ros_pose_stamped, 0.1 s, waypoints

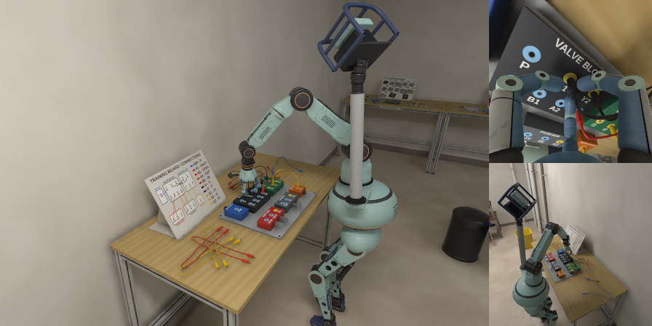R 436 266 887, 3 -10 -99, 17 -98 11, 21, tips 0 -18 132, 16 9 132, -16 10 133. Base. Camera -303 1486 1661, 49 -78 -39, -85 -53 0
pose: {position: {x: 0.4359, y: 0.2661, z: 0.8867}, orientation: {x: 0.995, y: 0.088, z: 0.012, w: 0.052}}
gripper: {position: 0.0211}
thumb: {thumb_x: 0.0000, thumb_y: -0.0182, thumb_z: 0.1318}
index: {index_x: 0.0158, index_y: 0.0093, index_z: 0.1323}
middle: {middle_x: -0.0165, middle_y: 0.0097, middle_z: 0.1329}
base: {forward: 0.0000, left: 0.0000, turn_left: 0.000}

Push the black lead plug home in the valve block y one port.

pose: {position: {x: 0.4356, y: 0.2657, z: 0.8880}, orientation: {x: 0.996, y: 0.084, z: 0.000, w: 0.003}}
gripper: {position: 0.0210}
thumb: {thumb_x: 0.0000, thumb_y: -0.0174, thumb_z: 0.1316}
index: {index_x: 0.0160, index_y: 0.0093, index_z: 0.1324}
middle: {middle_x: -0.0171, middle_y: 0.0089, middle_z: 0.1320}
base: {forward: 0.0000, left: -0.0004, turn_left: -0.001}
